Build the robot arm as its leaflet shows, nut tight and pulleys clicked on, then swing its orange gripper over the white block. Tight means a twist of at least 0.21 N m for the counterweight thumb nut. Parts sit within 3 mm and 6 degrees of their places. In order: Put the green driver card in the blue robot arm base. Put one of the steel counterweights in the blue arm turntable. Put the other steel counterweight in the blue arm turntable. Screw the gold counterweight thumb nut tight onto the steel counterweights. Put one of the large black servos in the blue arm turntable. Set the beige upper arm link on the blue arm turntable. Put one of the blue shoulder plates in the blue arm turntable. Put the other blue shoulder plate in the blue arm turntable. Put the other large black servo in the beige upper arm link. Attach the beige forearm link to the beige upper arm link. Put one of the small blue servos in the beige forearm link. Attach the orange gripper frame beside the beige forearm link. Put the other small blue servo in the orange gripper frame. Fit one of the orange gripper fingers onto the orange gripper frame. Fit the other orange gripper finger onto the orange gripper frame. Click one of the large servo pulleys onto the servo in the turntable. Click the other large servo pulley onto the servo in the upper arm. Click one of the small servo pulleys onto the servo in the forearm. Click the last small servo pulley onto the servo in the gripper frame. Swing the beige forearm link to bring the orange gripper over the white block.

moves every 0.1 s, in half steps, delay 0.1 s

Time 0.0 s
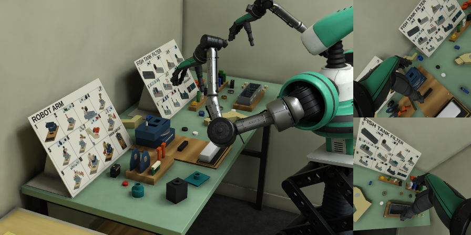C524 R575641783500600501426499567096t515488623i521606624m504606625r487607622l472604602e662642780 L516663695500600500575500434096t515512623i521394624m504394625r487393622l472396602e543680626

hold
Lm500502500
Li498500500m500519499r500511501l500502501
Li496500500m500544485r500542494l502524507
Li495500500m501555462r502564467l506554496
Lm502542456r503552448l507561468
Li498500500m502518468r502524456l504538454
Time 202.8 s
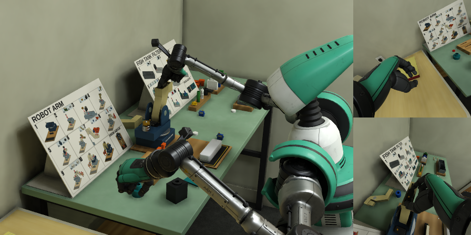C524 R490664706455586523541497591023t516521624i515573625m506545563r490543556l478541550e576664677 L478666514494595531591518462013t515467624i524440626m506439625r490460566l478461559e567662449

hold
hold
hold
hold
R500500500t500511498i502489498m500500501l500500501
Rt499505499i501495499m500499504r500500503
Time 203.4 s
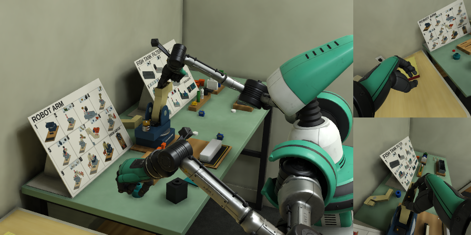C524 R490663706455586523541497591023t516521624i515573625m506545563r490543556l478541550e576664677 L478666514494595531591518462013t515467624i524440626m506439625r490460566l478461559e567662449

Rt499498500i500502500m500499508r500498508l501498505
Rt499495500i500505500m500499510r500498506l501498508
Rt499495500i500505500
Rt499495500r500500502
Rt499496500i500501500r500500502
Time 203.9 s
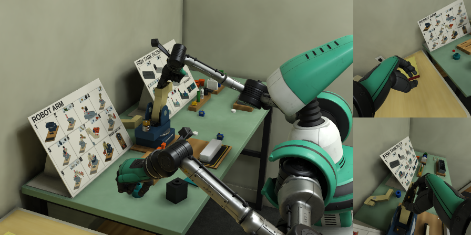C524 R490663706455586523541497591027t515518624i515577625m506544573r490541563l479539558e576664677 L478666514494595531591518462013t515467624i524440626m506439625r490460566l478461559e567662449

Rr500500502l500500501
R500488498t499499500i500499500r500500502
R499462496t499500501
R509436491498498500500t500501500r500499501
R534424486494494503500t501502500e522454515
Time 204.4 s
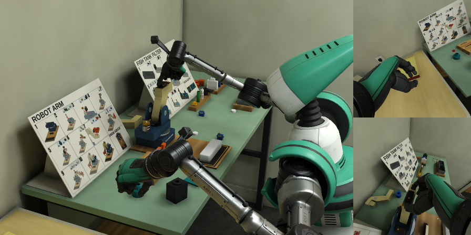C524 R489659705455586523541497591031t514515625i515577625m506544574r490541566l478539560e575663676 L478666514494595531591518462013t515467624i524440626m506439625r490460566l478461559e567662449

R566438491491490507500e568450550
R596468505487486508500t500501500e601478570
R609500517483480508500e614514570
R606516522483476504500e611532557
R600520524488472498500e613528546
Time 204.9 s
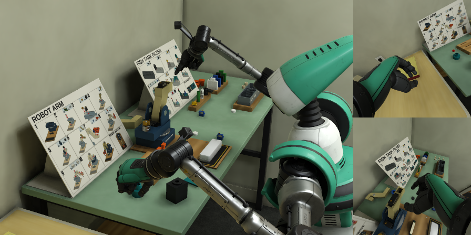C524 R508650705448585509530508595029t515517624i515577625m506544574r490540566l479539560e591656687 L478666514494595531591518462013t515467624i524440626m506439625r490460566l478461559e567662450

R598524521493470489500
R588522518496472483500
R569518513498478482500
R551516509500482482500
R543514508503484480500
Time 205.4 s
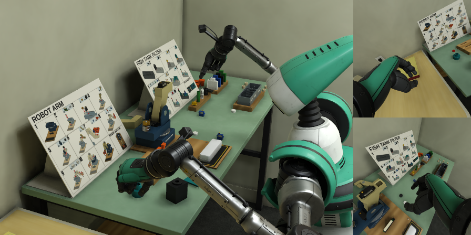C524 R530655710456590496510510599029t515517624i515577625m506544574r490540566l479539560e615661695 L478666514494595531591518462013t515467624i524440626m506439625r490460566l478461559e567662450

R545512508503486480500
R546514506505486478500
R546516504505488478500
R544516504505488478500
R544516502505490478500
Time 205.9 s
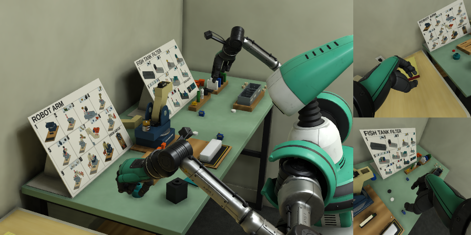C524 R541659711473596495499505600029t515517624i515577625m506544574r490540566l479539560e623662696 L478666514494595531591518462013t515467624i524440626m506439625r490460566l478461559e567662450

R549518499505490478500e541488497
R551520495507492479500e547480496
R553518495507492479500e549480495
R546520486505494480500e537484495
R532514472502494484500e527480496 Le500502502
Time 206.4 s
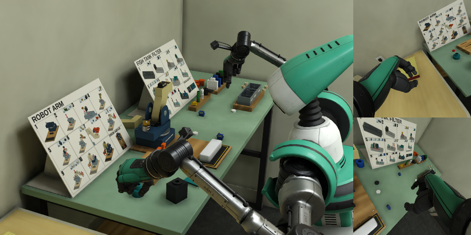C524 R554664711491600499492500600029t515517624i515577625m506544574r490540566l479539560e633659696 L478666514494595531591518462013t515467624i524440626m506439625r490460566l478461559e567662449

R522512459502496488500e523470493 Le497506504
R516510458501496490500e517474492
R510502473e511480493
hold
hold
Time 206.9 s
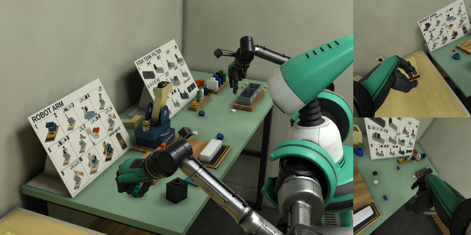C524 R559667703499600501489499599029t515517624i515577625m506544574r490540566l479539560e639653694 L478666514494595531591518462013t515467624i524440626m506439625r490460566l478461559e567662449

hold
hold
hold
B501499498
B505496490
B511490477
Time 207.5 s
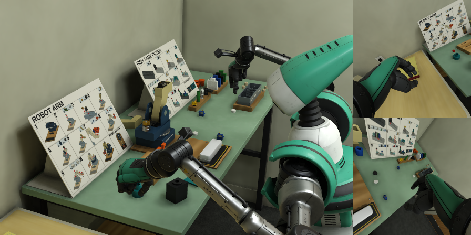C524 R559667703500600501489499599029t515517624i515577625m506544574r490540566l479539560e639653694 L478666514494595531591518462013t515467624i524440626m506439625r490460566l478461559e566662450

B518484461
B525478447
B530473435
B533468427
B535466422
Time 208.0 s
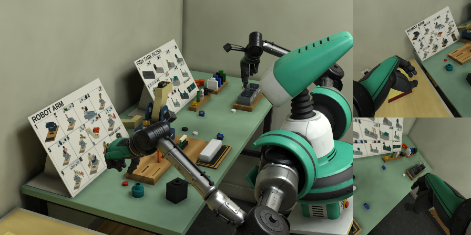C524 R575667722500600501503499600029t515517624i515577625m506544574r490540566l479539560e652653702 L467666547499595532584518449013t515467624i524440626m506439625r490460566l478461559e545662471

B535466421
B534467423
B532470429
B529474439
B523479451
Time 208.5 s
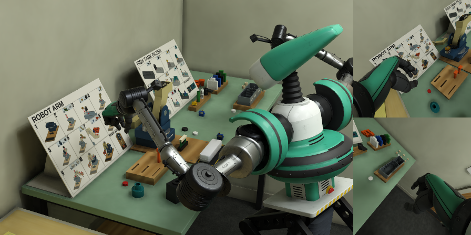C524 R610667752500600501529499596029t515517624i515577625m506544574r490540566l479539560e680653712 L460666611507595530568518429013t515467624i524440626m506439625r490460566l478461559e516662516

B516485465
B509492480
hold
hold
hold
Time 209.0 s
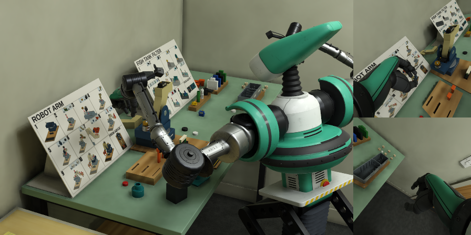C524 R627667761500600501539499592029t515517624i515577625m506544574r490540566l479539560e692653714 L463666637510595529560518422013t515467624i524440626m506439625r490460566l478461559e508662537

hold
hold
hold
hold
L499496504i499499500
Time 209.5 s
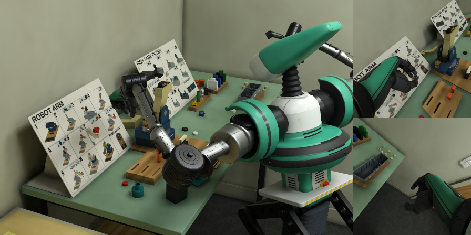C524 R627667761500600501539499592029t515517624i515577625m506544574r490540566l479539560e692653714 L462666637510595530560518422013t515467624i524440626m506439625r490460566l478461559e508662537

L495480540500504500500t500506500i499493500m500494500
L490466577500506500500t500512500i500488500m500488500
L488466607500510500500t500514500i500486500m500486500
L486480615500512500500
L486490617500514500500
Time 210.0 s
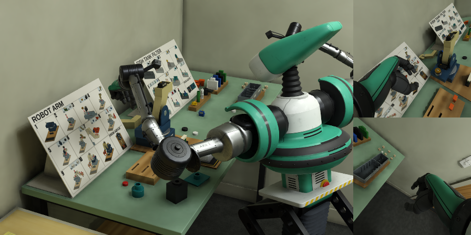C524 R627667761500600501539499592029t515517624i515577625m506544574r490540566l479539560e692653714 L461661649512595529557518420034t515477624i524429626m506429625r490460566l478461559e498660548

L484498617500518500500
L484504617498522502500
L484512619495524503500e466488617
L486518617493526507500
L486524615490526511500
